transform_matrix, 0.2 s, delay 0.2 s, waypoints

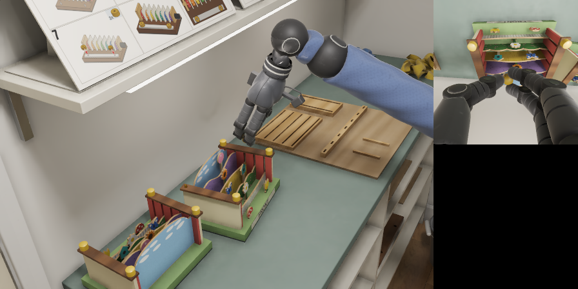R 765 -562 1027, 31 -20 -93, 66 75 6, 3, tips 0 -14 177, 15 12 179, -15 11 178. Base. Camera 984 385 1595, -12 -84 -52, -98 19 -7
matrix: -0.682 0.662 0.310 0.765 0.632 0.747 -0.204 -0.562 -0.367 0.057 -0.928 1.027; gripper: 0.003; thumb: 0.000 -0.014 0.177; index: 0.015 0.012 0.179; middle: -0.015 0.011 0.178
base: 0.000 0.000 0.000

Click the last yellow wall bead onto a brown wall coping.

matrix: -0.690 0.673 0.266 0.857 0.659 0.736 -0.153 -0.508 -0.298 0.070 -0.952 0.997; gripper: 0.000; thumb: 0.000 -0.002 0.171; index: 0.015 0.002 0.175; middle: -0.015 0.003 0.175
